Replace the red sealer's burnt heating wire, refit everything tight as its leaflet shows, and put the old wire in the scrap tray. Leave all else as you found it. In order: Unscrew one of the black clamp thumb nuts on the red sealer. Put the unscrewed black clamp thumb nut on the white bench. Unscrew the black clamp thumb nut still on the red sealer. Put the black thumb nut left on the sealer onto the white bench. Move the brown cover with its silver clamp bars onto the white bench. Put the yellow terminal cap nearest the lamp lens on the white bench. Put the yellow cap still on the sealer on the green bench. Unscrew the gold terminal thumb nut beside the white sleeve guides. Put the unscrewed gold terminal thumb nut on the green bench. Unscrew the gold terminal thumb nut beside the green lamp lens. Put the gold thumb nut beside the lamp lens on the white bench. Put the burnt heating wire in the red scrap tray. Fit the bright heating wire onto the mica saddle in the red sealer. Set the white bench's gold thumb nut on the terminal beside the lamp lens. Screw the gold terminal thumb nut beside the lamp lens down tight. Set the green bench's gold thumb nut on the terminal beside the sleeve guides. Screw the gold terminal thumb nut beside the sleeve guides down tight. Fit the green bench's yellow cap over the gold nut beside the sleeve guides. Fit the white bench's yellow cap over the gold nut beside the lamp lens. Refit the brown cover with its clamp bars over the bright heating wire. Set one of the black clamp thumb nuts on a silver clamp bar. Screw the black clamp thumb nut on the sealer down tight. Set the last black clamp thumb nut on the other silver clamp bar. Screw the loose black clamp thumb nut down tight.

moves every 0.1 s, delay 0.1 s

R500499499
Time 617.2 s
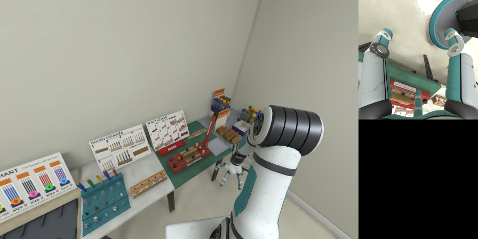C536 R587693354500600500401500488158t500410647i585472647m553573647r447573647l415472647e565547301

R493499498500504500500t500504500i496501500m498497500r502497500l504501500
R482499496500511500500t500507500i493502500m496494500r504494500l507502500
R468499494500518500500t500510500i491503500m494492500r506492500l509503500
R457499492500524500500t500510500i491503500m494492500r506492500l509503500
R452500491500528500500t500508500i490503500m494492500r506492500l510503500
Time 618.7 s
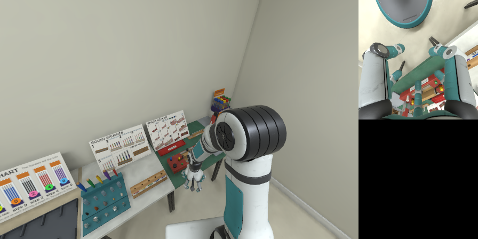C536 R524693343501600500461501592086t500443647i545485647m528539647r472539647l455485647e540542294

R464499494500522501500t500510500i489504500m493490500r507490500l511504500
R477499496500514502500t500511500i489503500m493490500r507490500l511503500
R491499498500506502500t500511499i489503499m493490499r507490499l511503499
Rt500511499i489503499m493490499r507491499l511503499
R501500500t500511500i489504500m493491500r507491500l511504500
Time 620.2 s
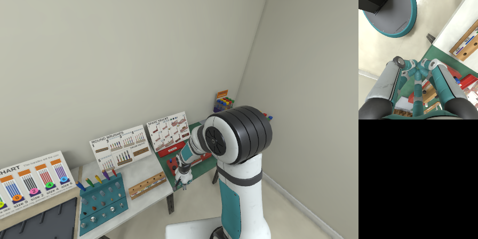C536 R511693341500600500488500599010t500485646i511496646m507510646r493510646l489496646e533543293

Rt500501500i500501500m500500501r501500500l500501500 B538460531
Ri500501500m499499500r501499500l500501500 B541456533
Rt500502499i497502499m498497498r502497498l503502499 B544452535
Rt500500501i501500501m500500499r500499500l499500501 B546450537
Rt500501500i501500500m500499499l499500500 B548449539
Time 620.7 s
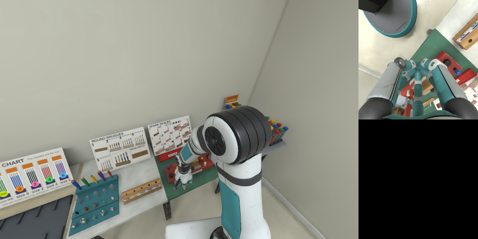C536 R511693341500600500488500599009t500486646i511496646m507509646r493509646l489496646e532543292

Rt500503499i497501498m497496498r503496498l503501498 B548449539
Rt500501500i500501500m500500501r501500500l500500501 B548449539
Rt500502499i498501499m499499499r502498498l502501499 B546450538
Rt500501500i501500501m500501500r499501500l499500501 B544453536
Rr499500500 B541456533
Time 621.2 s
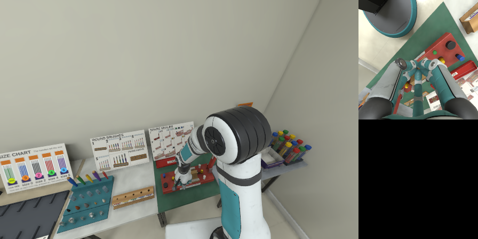C536 R510693341500600500488500599009t500487647i511496646m507510646r493510646l489496646e531543291

Rr500500501 B537460530
Rr501499500 B532465526
Ri499500500m500499500 B527470522
B522476518
B516482513
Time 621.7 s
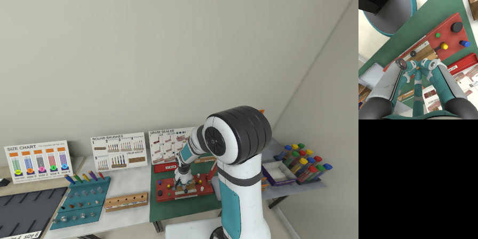C537 R510693340500600500488500599010t500487647i512496647m508510647r492510647l488496647e532543292

B509489508
hold
hold
hold
hold
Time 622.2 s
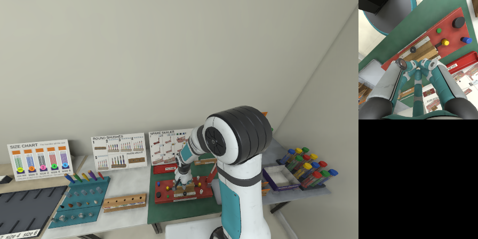C536 R510693341500600500488500599010t500487647i512496647m508510647r493510647l488496647e534543294

hold
hold
hold
hold
R502503498500520500500
R503508497500541500500
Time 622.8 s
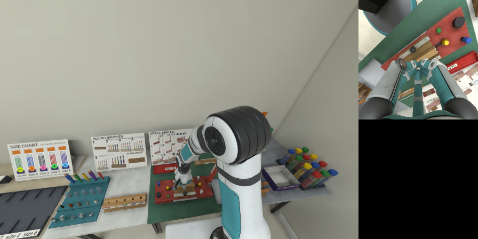C536 R510693341500600500488500599010t500487647i512496647m508510647r493510647l488496647e533543294

R504510497500549500500
R503509498500549500500
R503509497500549500500
R503509497500550500500
R504509497501550500500
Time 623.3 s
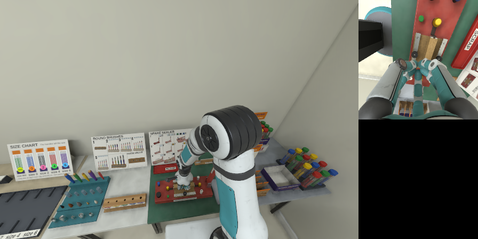C536 R512698340500600499566500575010t500487647i512496647m508510647r493510647l488496647e532545298

R504510496501549500500
R503510496500549500500
R503509497500549500500
R503509497500549500500
R504509496500550500500
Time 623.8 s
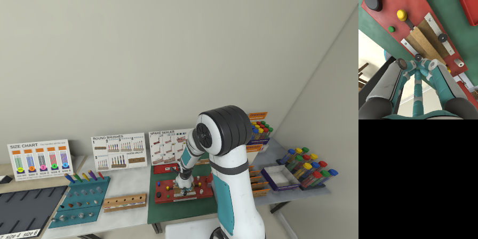C536 R513704338500600500600500493010t500487647i512496647m508510647r493510647l488496647e530548302

R504509497500550500500
R503509497500546500500
R502505498500529500500
hold
hold
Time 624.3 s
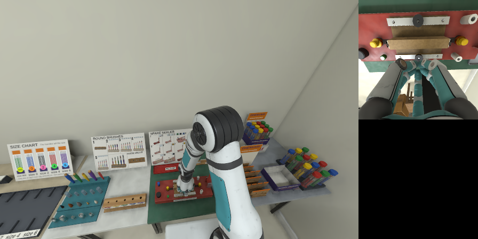C536 R514709337500600499564500424010t500487647i512496647m508510647r493510647l488496647e529550306

hold
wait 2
R501499499
R502499499
hold
hold
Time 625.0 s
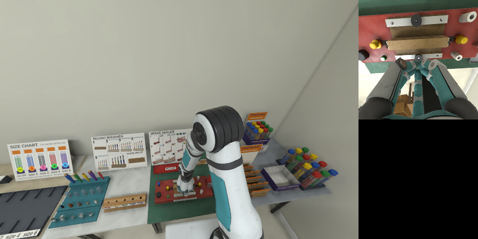C536 R514709337500600499564500423010t500487647i512496647m508510647r493510647l488496647e529550306

R501499499
hold
R501504499
R501513499
R501520499
R502524499
R502521499
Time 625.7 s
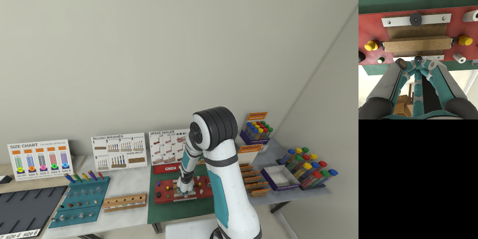C536 R514714337500600499564499423010t500487647i512496647m508510647r493510647l488496647e527553310

R501515499501500500500
R501510499
hold
hold
R501509499
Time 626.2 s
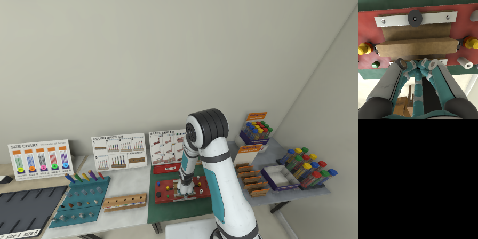C536 R514719338500600500564500423009t500487647i511496646m508510647r493510646l489496646e524557315

R501508499500496500500
R501507499500478500500r499500501l500500501
R501507499499458500500
R501507499499448500500i500500501
R502507499500446500500
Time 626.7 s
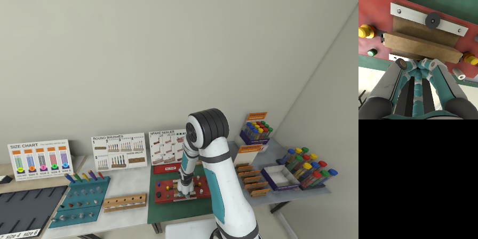C536 R514718337500600500589500455010t500487647i512497646m508511647r493510646l489496646e525557315

R502508499500446500500l499500501
R501508499500446500500
R501508499500446500500i500499501
R501508499500446500500
R501508499500446500500
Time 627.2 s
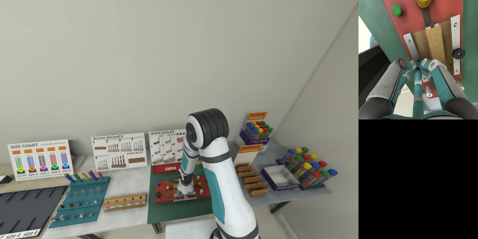C536 R514718338500600501587500550010t500487647i511497646m508511647r493510646l489496646e525557315

R501508499500447500500
R501508499499448500500
R501508499499448500500
R501508499500448500500i501498501l499501501
R501508499500449500500
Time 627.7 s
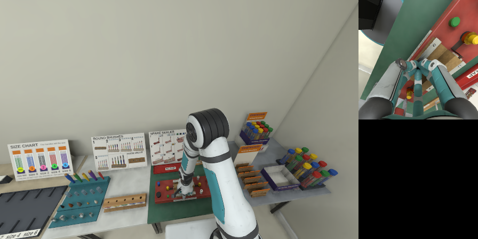C536 R514718338500600500508500600009t500487647i511497646m508511647r493509646l489496646e525557315

R501508499500449500500
R501508499500448500500l498501501
R501508499499447500500r499501501
R501508499499446500500
R501508498500446500500
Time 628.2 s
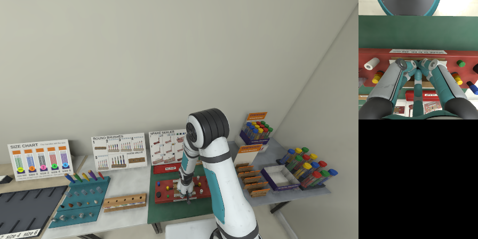C536 R514718338500600500423500564009t500487647i511496646m508510647r493509646l489496646e525557315

R502508498500446500500
R502507499499446500500
R501507499499446500500
R501508499500446500500
R502508498500446500500r499502502
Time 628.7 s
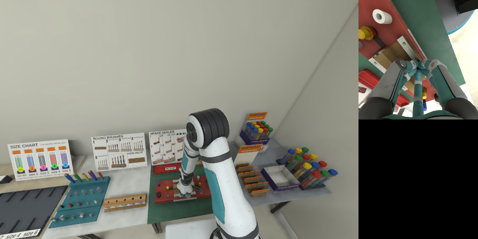C536 R514718338500600500404500471009t500487647i511497646m508510647r493509646l489496646e525557315

R502507499500446500500
R502507499500446500500
R502508499500454500500i501498502l498502502
R502508499500474499500
Rl497502502
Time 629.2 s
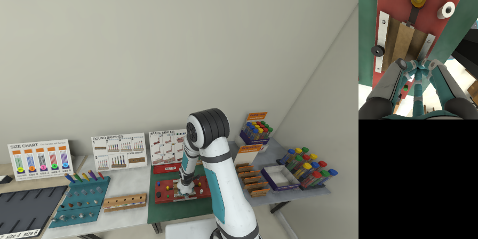C536 R514718338500600500463500407010t500487647i511497646m508511647r493510647l489496647e525557315

hold
Ri502497501l497501501
R502506499
R502500499
R502496499499508500500
R501496499500528500500i500499500r499501500l499500500
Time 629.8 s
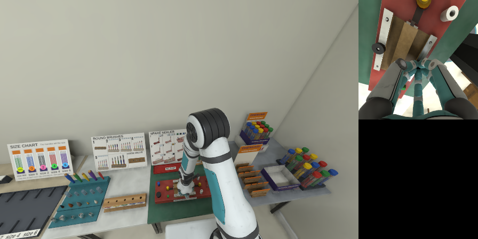C536 R515718337500600500464500407010t500487647i512495647m508510647r493510648l487497647e525557314

R501497499500546500500i499501500r500499499l501500500
R501499499500552500500i499501499r501499499l502499499
R501499499500553500500
R501500499500553500500l501500499
R501500499500554500500
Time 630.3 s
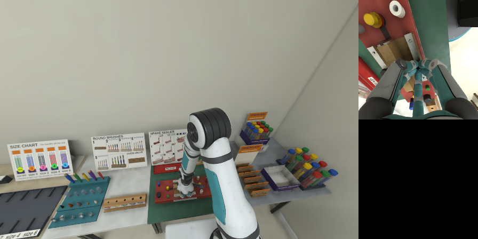C536 R515717337500600500406500466010t500487647i512496647m508510647r493511647l488496647e526556313

R501500500500554500500
R501499500500553500500
R501499499500553500500
R501499499500553500500
R501500499501553500500
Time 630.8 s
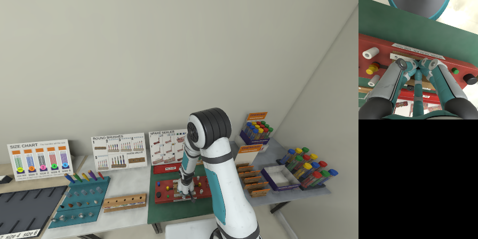C536 R515717337500600500420500560010t500487647i512496647m508510647r493511647l488496647e526556313

R501500499500553500500
R501500499500553500500
R501499500500553500500
R501499499500552500500
R501499499500552500500
